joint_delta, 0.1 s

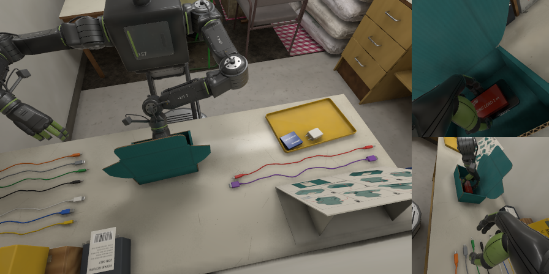R joints 134 90 -123 109 -66 70 144, 389 -374 171, 0 0 -100, 60 80 0, 49, tips 15 15 125, 24 79 125, 6 79 126, -10 40 66, -22 39 59. L joints 87 13 -102 99 47 -81 97, 492 -27 29, 0 0 -100, -100 -5 0, 56, tips 15 -11 125, 24 -82 126, 6 -83 125, -10 -40 63, -21 -39 59. Torso joints 351. Base. Camera 870 105 755, -52 5 -85, 17 98 -5

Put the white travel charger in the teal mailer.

R502500501500500502501501t500500500i500500500m500500500r500500500l500499500 L537508515519538484493500t500500500i500500500m500500500r500500501l500500501 T499 B500500500
